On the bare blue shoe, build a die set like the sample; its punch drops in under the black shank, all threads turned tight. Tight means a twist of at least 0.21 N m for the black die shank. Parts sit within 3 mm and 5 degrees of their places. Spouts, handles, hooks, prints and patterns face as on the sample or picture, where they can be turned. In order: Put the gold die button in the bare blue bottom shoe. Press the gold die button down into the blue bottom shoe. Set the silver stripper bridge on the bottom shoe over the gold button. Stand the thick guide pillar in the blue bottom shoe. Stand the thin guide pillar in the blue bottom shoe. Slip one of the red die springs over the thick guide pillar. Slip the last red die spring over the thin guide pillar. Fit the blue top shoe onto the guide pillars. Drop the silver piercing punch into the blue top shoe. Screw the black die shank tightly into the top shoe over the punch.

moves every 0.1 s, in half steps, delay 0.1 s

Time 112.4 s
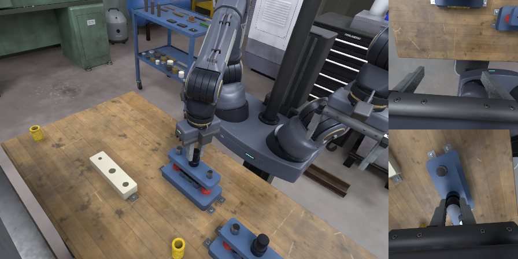C540 R510623370500600501595499531024e534528435 L584586343500600500432500573110e649529386

R504498502500602500500e535504489
R503498501500562500500
hold
hold
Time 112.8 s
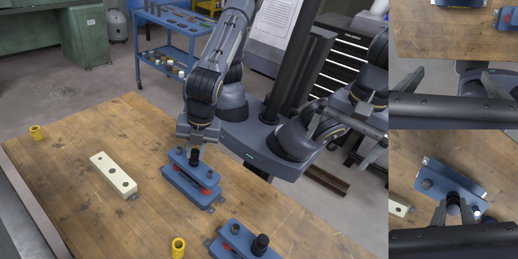C540 R511623370501600501599500484024e538529434 L584586343500600500432500573110e649529386

R503498501500498500510
R503498501500498500509
hold
hold
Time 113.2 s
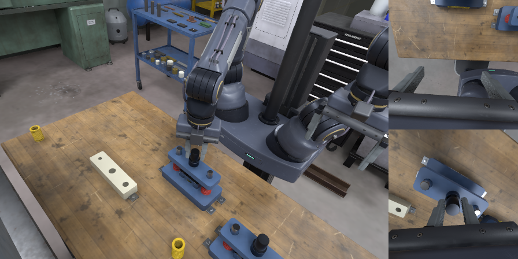C540 R511623370501600500599500484034e539529434 L584586343500600500432500573110e649529386

hold
R500500504500472500500
R500498504500426500500
R499498503500396500500
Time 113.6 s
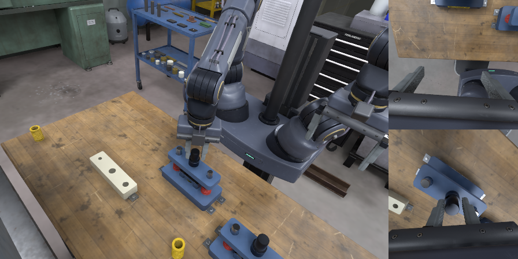C540 R511623370500600501600500499033e538529434 L584586343500600500432500573110e649529386

R499498503500388500500
R499498503499388498500
R500498504499388498500
R500500504500390500500
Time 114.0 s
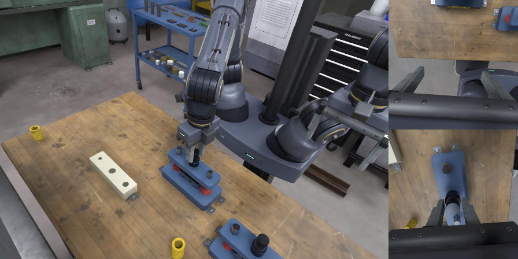C540 R511623370501600501568499573033e530528437 L584586343500600500432500573110e649529386

R501500502500390500500
R501498502500390500500
R499498503498390501500
R500498504500390500500
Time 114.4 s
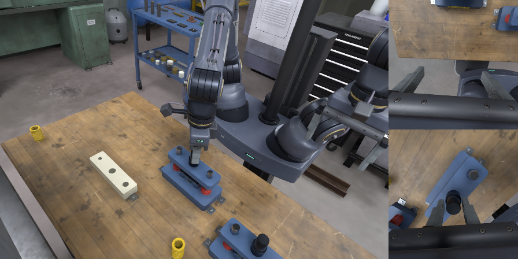C540 R511623370499600501482499598033e521529439 L584586343500600500432500573110e649529386

R502498503500388500500
R501498502500390500500
R499500503500388500500
R499500503500390500500
